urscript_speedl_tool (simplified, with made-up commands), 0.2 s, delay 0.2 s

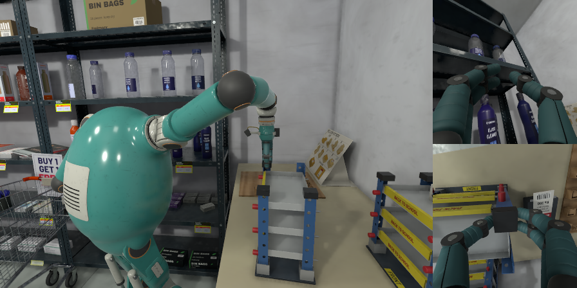R 184 268 878, 3 100 4, 23 -4 97, 28, tips 0 -22 145, 12 23 145, -12 23 146. L -388 220 1314, 50 -83 25, 74 26 -62, 13, tips 0 15 145, 12 -15 146, -12 -15 146. Base. Camera 539, -1 21 98, 100 3 0

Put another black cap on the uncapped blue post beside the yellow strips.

right: speedl(in_tool([0.003, 0.002, -0.046, 0.00, 0.00, 0.00]), a=5)
right: rq_move(228)
right: set_thumb([0.000, -0.066, 0.033])
right: set_index([0.000, 0.052, 0.019])
right: set_middle([0.000, 0.049, 0.019])
left: speedl(in_tool([0.000, 0.000, 0.000, 0.00, 0.00, 0.00]), a=5)
left: rq_move(229)
left: set_thumb([0.000, 0.000, 0.000])
left: set_index([0.000, 0.000, 0.000])
left: set_middle([0.000, 0.000, 0.000])
set_base([0.000, 0.000, 0.00])
